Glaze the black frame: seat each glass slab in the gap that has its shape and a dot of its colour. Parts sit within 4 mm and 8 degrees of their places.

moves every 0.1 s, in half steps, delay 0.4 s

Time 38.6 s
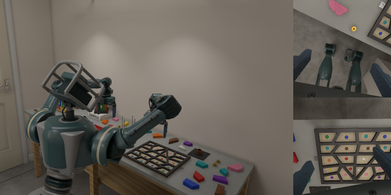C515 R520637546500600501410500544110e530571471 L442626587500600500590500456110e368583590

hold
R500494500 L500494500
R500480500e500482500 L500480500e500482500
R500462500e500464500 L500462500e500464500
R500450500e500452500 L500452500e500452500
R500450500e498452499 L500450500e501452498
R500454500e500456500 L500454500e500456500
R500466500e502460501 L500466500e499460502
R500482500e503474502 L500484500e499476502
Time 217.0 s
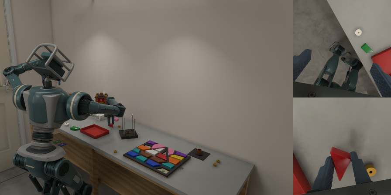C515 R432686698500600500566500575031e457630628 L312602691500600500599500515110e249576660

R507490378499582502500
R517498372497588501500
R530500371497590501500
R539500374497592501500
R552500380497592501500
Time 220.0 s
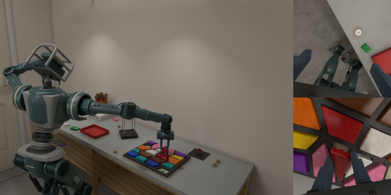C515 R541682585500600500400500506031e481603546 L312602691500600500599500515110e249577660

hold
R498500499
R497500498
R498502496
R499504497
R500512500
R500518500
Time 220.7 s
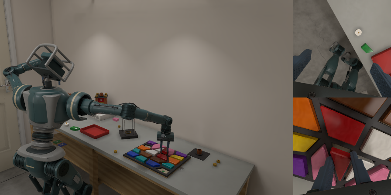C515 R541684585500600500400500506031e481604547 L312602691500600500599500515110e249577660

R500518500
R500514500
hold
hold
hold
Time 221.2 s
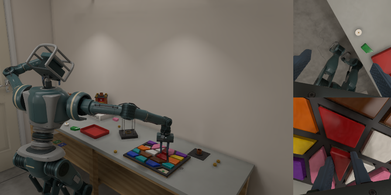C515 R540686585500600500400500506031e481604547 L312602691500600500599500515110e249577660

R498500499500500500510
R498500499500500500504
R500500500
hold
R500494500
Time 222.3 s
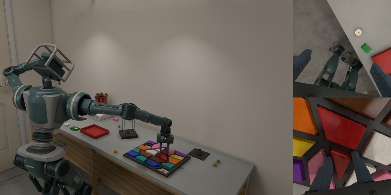C515 R540687585500600500400500506035e481604547 L312602691500600500599500515110e249577660

R399468551499430502500
R382484559501420503500
R375494562501416503500
R375498562502414501500
R374500564501414503500
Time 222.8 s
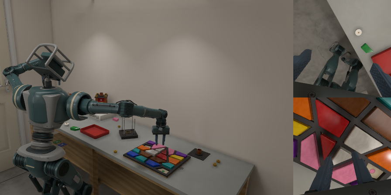C515 R530673590501600500402501482035e478597540 L312602691500600500599500515110e249576660

R374502564501414503500
R374502564501414503500
R375500562502414501500
R377500563502414501500
R376500565501414503500
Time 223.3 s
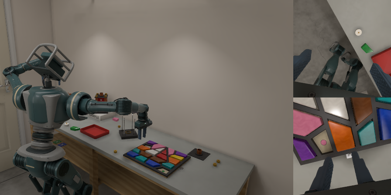C515 R499671606501600500441500420035e476594537 L312602691500600500599500515110e249576660

R377500563499414502500
R375500562500414500500
R377500563502414501500e506580625
R377500563502414501500
R377500563500414500500
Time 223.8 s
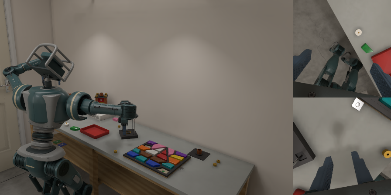C515 R466671623500600500515500401035e482606550 L312602691500600500599500515110e249576660

R375502562499414502500
R377500563499414502500e448534646
R377500563500414500500e441506642
R377500563502416501500e434480635
R375502562501416503500e421478625
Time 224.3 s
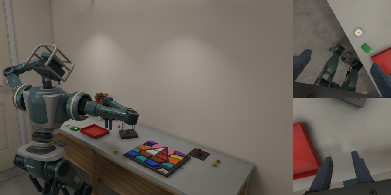C515 R434671639501600500580500440035e483627583 L312602691500600500599500515110e249577660

R377500563499414502500
R377502563500414500500
R376502565501414503500
R378508562501418503500
R387520558501424503500
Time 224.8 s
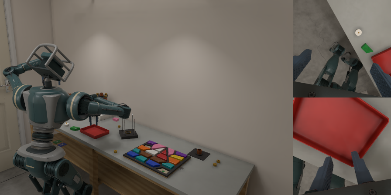C515 R405671654501600500600499506035e466628620 L312602691500600500599500515110e249577660

R403534551501434503500
R427544540501450503500
R452542525501468503500
R476534513501482503500
R490522505
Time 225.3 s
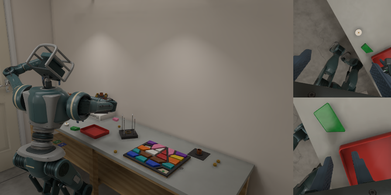C515 R373673671501600500567500574035e438626642 L312602691500600500599500515110e249577660

hold
hold
R502500501500500500500
hold
R500500500
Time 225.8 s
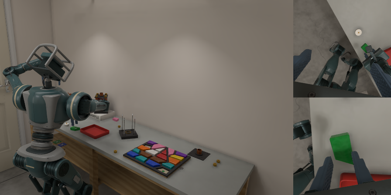C515 R358682678500600500538500593035e426628645 L312602691500600500599500515110e249577660

R500502500500500500519
R499506502
R498514503
R498522503500502500500
R499528502
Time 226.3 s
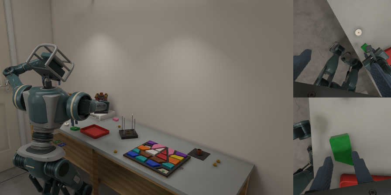C515 R358683678500600500538500593035e426628645 L312602691500600500599500515110e249577660

R500528500
R500522500
R500518500
hold
R500504500
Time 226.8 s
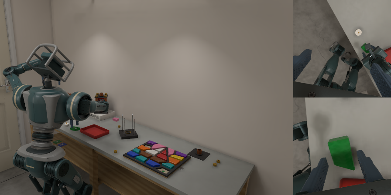C515 R358687679500600500539500592054e425630645 L312602691500600500599500515110e249577660

hold
hold
R500500500500500500460
R500500500500500500460
R500500500500500500460
R500500500500500500460
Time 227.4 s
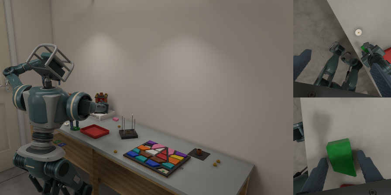C515 R358691679500600500539500592054e425632644 L312602691500600500599500515110e249577660

R500500500500500500490
R500500500500500500490
R500494500500500500490
R500484500
R500468500
R500454500
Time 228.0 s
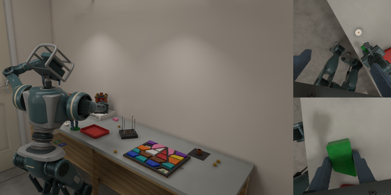C515 R358691679500600500539500592039e425632644 L312602691500600500599500515110e249577660

R503446499
R508446495500504500500
R527456486500514500500
R552472476500524500500
R581488460500538500500
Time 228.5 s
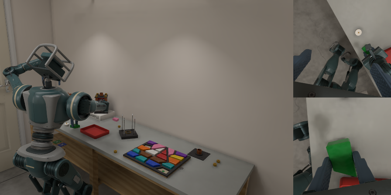C515 R358683679500600500539500592039e425629645 L312602691500600500599500515110e249577660

R602496447500550500500
R616500437497556501500
R622500431497558501500
R623500429498560499500
R624500428498562499500
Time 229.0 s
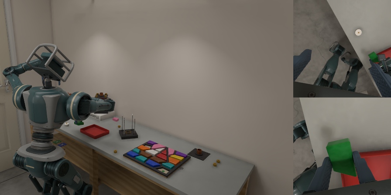C515 R371675672500600501558499582039e437626643 L312602691500600500599500515110e249577660

R622500427498562499500
R620500426500562500500
R617500424500560500500
R618500422498560499500
R616500421498562499500
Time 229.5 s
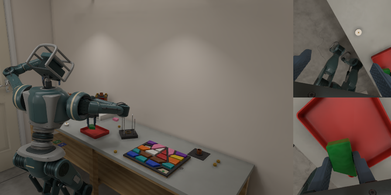C515 R403675655500600500591500541039e466627621 L312602691500600500599500515110e249577660

R614500420498562499500
R613498419500560500500
R614498417500560500500
R612498416500560500500
R611500413498562499500
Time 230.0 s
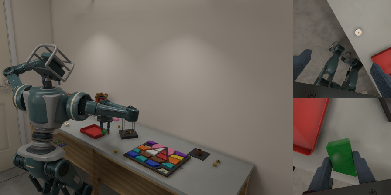C515 R434676634500600500599500486039e484621583 L312602691500600500599500515110e249577660

R610500412498562499500
R608500411500562500500e445444406
R606498410500560500500e446456420
R606500407498560499500
R605500405498560499500
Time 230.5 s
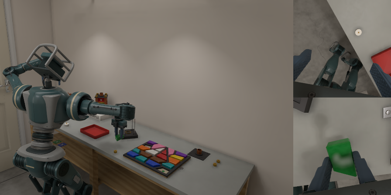C515 R463675612500600500577500437039e480603544 L312602691500600500599500515110e249577660

R602500405498560499500
R600498404498560499500e471490471
R601500403498560499500e479498478
R600500401500560500500e488500488
R599500399498560499500e496504495
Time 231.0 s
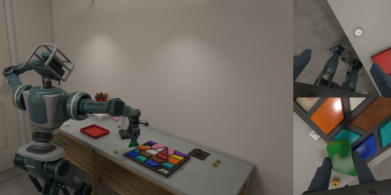C515 R491675587500600500533500405039e467591524 L312602691500600500599500515110e249576660

R596498399498558499500e503512499
R593498402498558499500
R584504408498554499500
R570512419498546499500
R555522437498534499500
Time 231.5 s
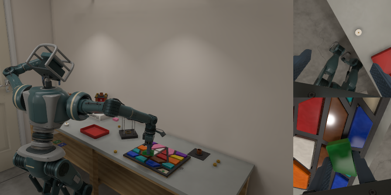C515 R517675561499600500478500402039e462590519 L312602691500600500599500515110e249577660

R536532461498522499500
R519534481498512499500
R507528492
R501516498
R500506500
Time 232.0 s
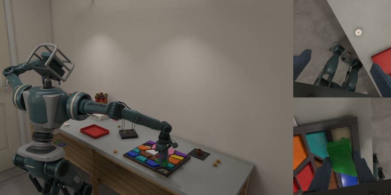C515 R535678540499600501441500419039e467595523 L312602691500600500599500515110e249577660

hold
hold
hold
R498502499500502500500
R497504498
R497504498500502500500
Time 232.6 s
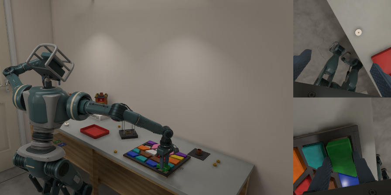C515 R537684538500600500438500421039e470598526 L312602691500600500599500515110e249577660

R498506499
R500512500
R500516500
R500516500
R500512500
R500506500
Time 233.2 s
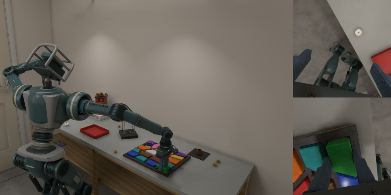C515 R537685538500600500437500422039e470598526 L312602691500600500599500515110e249577660

hold
hold
hold
R500500500500500500510
R500500500500500500504
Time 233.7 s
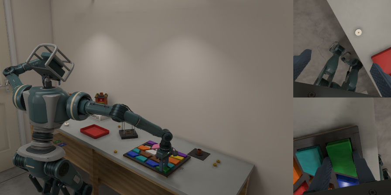C515 R537688538500600500437500422039e471599527 L312602691500600500599500515110e249577660

hold
R500490500e495504492
R500480500
R500466504
R497456512500496500500
R492456528500488500500
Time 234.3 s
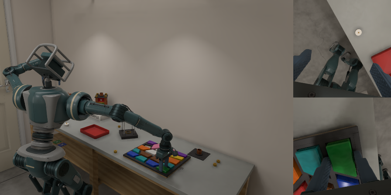C515 R537688538500600500437500422043e471599527 L312602691500600500599500515110e249577660

R486464546500480500500
R482478564500474500500
R480492572500470500500
R480500567500472500500
R485500556500476500500
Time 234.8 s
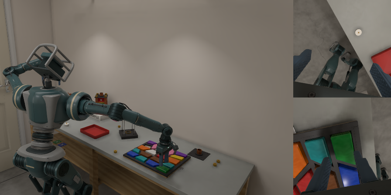C515 R536679541500600500440500420043e468597524 L312602691500600500599500515110e249577660

R489500538502486501500
R495500520502492501500
R499500506
hold
hold
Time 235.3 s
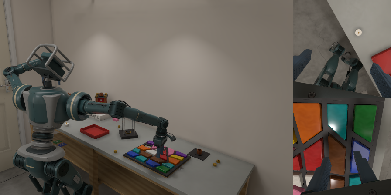C515 R531677557500600499461500408043e469594526 L312602691500600500599500515110e249577660

hold
hold
hold
R501500498
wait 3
B500500502
B501501506
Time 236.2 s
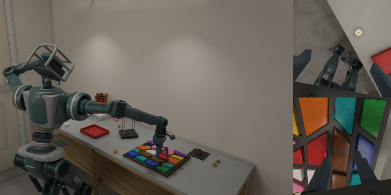C515 R531677560500600500464500407043e469594526 L312602691500600500599500515110e249577660

B502503509
B503503510
hold
hold
B500499498
B499498491
